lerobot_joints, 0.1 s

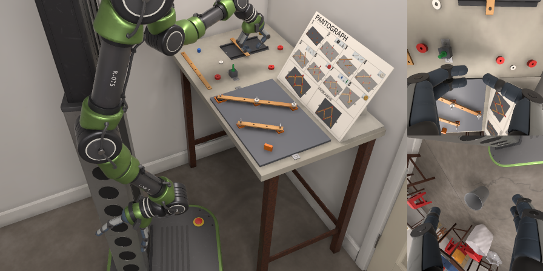R joints -14 -29 63 11 -105 14, -83 -237 718, -52 -11 -85, 85 -6 -52, 126, tips 0 -75 146, 12 74 147, -12 74 147. L joints 42 -4 98 21 -57 148, 419 482 912, 4 1 -100, 96 26 4, 24, tips 0 21 129, 12 -20 131, -12 -20 130. Torso joints 779. Base. Camera 169 -1013 1869, 2 73 -69, 100 -6 -4
{"right_j1.pos": -14.1, "right_j2.pos": -28.6, "right_j3.pos": 63.0, "right_j4.pos": 11.1, "right_j5.pos": -105.4, "right_j6.pos": 14.2, "right_grip.pos": 100, "right_thumb_x.pos": 0.0, "right_thumb_y.pos": -74.9, "right_thumb_z.pos": 145.6, "right_index_x.pos": 11.5, "right_index_y.pos": 73.6, "right_index_z.pos": 146.7, "right_middle_x.pos": -11.5, "right_middle_y.pos": 73.6, "right_middle_z.pos": 146.7, "left_j1.pos": 42.3, "left_j2.pos": -4.1, "left_j3.pos": 98.5, "left_j4.pos": 21.3, "left_j5.pos": -57.4, "left_j6.pos": 147.5, "left_grip.pos": 19, "left_thumb_x.pos": 0.0, "left_thumb_y.pos": 21.0, "left_thumb_z.pos": 129.2, "left_index_x.pos": 11.5, "left_index_y.pos": -20.1, "left_index_z.pos": 130.8, "left_middle_x.pos": -11.5, "left_middle_y.pos": -20.2, "left_middle_z.pos": 130.3, "t1.pos": 779.0, "forward.pos": 0.0, "left.pos": 0.0, "turn_left.pos": 0.0}

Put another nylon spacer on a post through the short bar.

{"right_j1.pos": -12.0, "right_j2.pos": -28.5, "right_j3.pos": 62.8, "right_j4.pos": 9.0, "right_j5.pos": -105.6, "right_j6.pos": 12.9, "right_grip.pos": 100, "right_thumb_x.pos": 0.0, "right_thumb_y.pos": -74.8, "right_thumb_z.pos": 145.6, "right_index_x.pos": 11.5, "right_index_y.pos": 73.6, "right_index_z.pos": 146.8, "right_middle_x.pos": -11.5, "right_middle_y.pos": 73.6, "right_middle_z.pos": 146.8, "left_j1.pos": 41.9, "left_j2.pos": -4.1, "left_j3.pos": 98.5, "left_j4.pos": 21.0, "left_j5.pos": -57.3, "left_j6.pos": 147.9, "left_grip.pos": 19, "left_thumb_x.pos": 0.0, "left_thumb_y.pos": 21.1, "left_thumb_z.pos": 129.1, "left_index_x.pos": 11.5, "left_index_y.pos": -20.2, "left_index_z.pos": 130.7, "left_middle_x.pos": -11.5, "left_middle_y.pos": -20.3, "left_middle_z.pos": 130.2, "t1.pos": 779.0, "forward.pos": -0.3, "left.pos": 0.4, "turn_left.pos": 0.0}
